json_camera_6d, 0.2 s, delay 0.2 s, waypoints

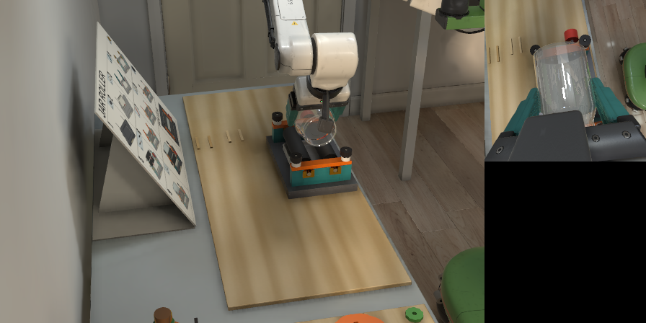R 140 -92 1369, -7 39 92, 99 -11 13, 79. Base. Camera 796, -3 -84 -54
{"arm": {"position": [0.140, -0.092, 1.369], "rotation": [-0.152, -0.913, 0.378, 0.986, -0.111, 0.127], "gripper": 0.079}, "base": [0.000, 0.000, 0.000]}

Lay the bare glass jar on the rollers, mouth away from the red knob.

{"arm": {"position": [0.139, -0.090, 1.373], "rotation": [-0.160, -0.910, 0.383, 0.984, -0.116, 0.135], "gripper": 0.070}, "base": [0.000, 0.000, 0.000]}
